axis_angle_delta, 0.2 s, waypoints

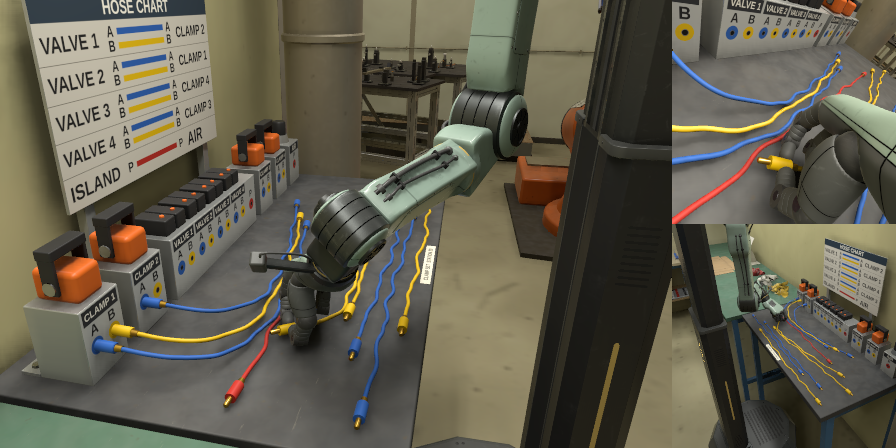R 353 229 1, 16 6 -98, 36 -93 0, 0, tips 22 47 127, 29 73 129, 8 54 76, -14 52 68. Base. Camera 154 866 462, 19 -90 -39, -98 -21 0

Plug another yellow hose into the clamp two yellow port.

position: 0.0 -0.1 -0.2; rotation: 0.71 0.60 -0.36 0.3; thumb: 0.3 1.9 -1.2; index: -0.1 -1.9 -1.1; middle: 0.0 -0.1 0.1; ring: 0.0 0.0 0.0
base: 0.0 0.0 0.0
